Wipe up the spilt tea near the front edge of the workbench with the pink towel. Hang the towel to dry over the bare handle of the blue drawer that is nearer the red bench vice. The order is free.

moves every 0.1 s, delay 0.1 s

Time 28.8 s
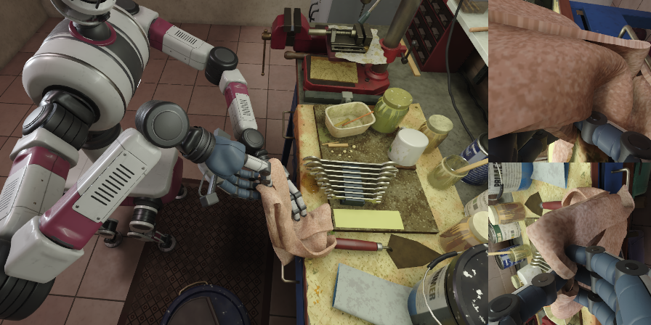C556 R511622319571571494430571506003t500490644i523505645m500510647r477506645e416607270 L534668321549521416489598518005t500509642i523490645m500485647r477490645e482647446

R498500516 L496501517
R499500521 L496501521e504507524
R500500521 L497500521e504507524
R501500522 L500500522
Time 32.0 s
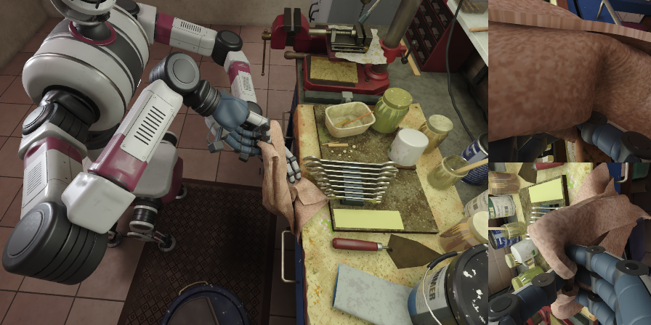C556 R512622346571571494430571506003t500490644i523505645m500510647r477506645e436598280 L533668349549521416489598518005t500509642i523490645m500485647r477491645e485649475

hold
hold
hold
hold
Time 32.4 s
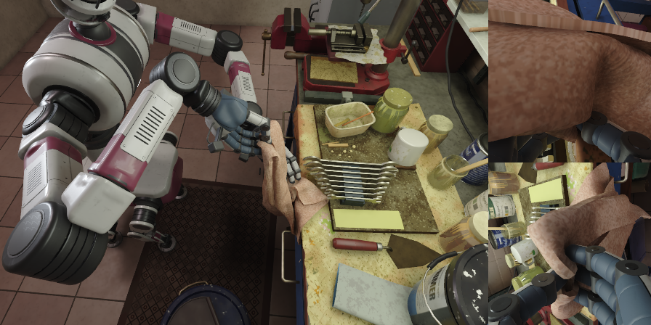C556 R512622346571571494430571506003t500490644i523505645m500510647r477506645e436598280 L533668349549521416489598518005t500509642i523490645m500485647r477491645e485649475

hold
hold
hold
hold
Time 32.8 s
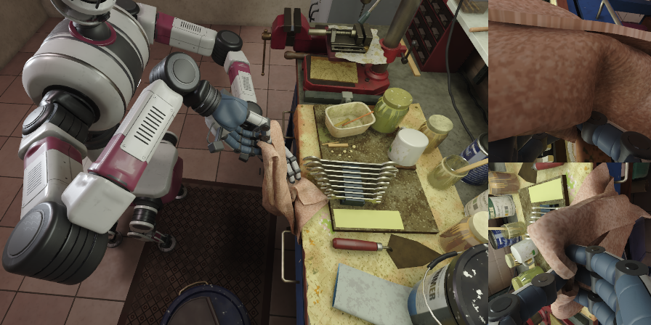C556 R512622346571571494430571506003t500490644i523505645m500510647r477506645e436598280 L533668349549521416489598518005t500509642i523490645m500485647r477491645e485649475

hold
hold
hold
hold
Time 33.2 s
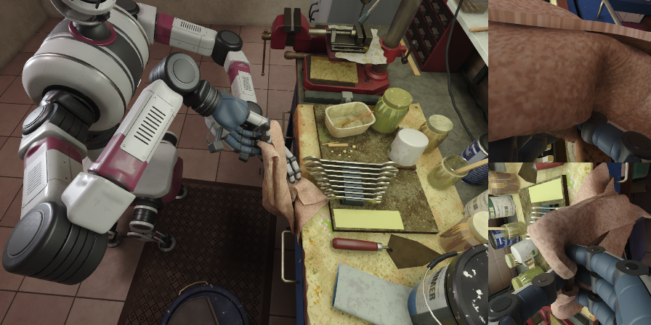C556 R512622346571571494430571506003t500490644i523505645m500510647r477506645e436598280 L533668349549521416489598518005t500509642i523490645m500485647r477491645e485649475

hold
R501499507 L501500506
R501499513 L502500513
R501500516 L502500516
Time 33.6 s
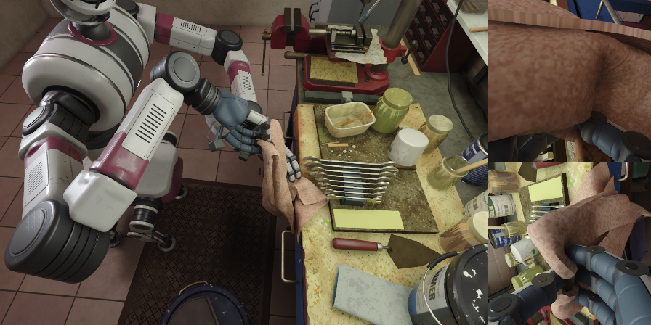C556 R512622349571571494430571506003t500490644i523505645m500510647r477506645e438597282 L534668351549521416489598518005t500509642i523490645m500485647r477491645e485649477

R501500515 L502500515
R501500515 L502500515
R501500516 L503500515
R501500515 L503500515
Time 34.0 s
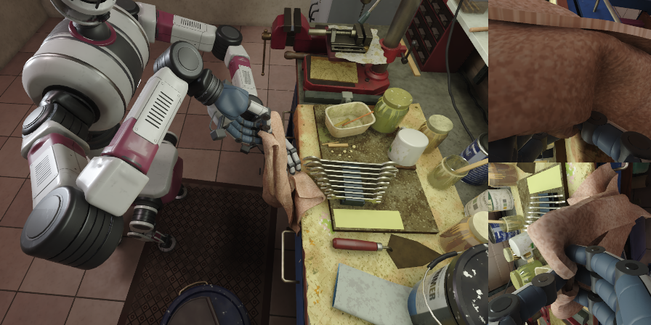C556 R513622356571571494430571506003t500490644i523505645m500510647r477506645e443594286 L535669358549521416489598518005t500509642i523490645m500485647r477491645e485648483

R502499515 L503499515
R502499515 L503499516
R501500515 L503500514
R500500509 L502500508
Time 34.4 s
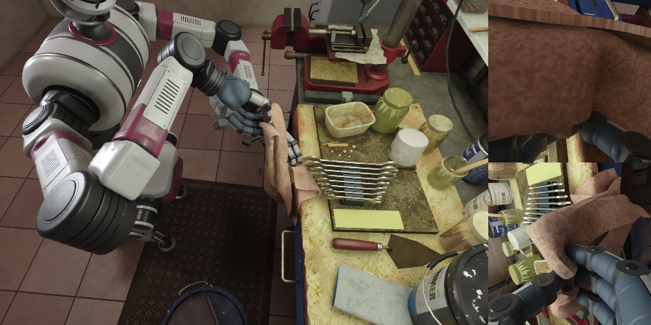C556 R513622362571571494430571506003t500490644i523505645m500510647r477506645e448592290 L536668364549521416489598518005t500509642i523490645m500485647r477491645e485647489

R500500503
hold
hold
L500500501
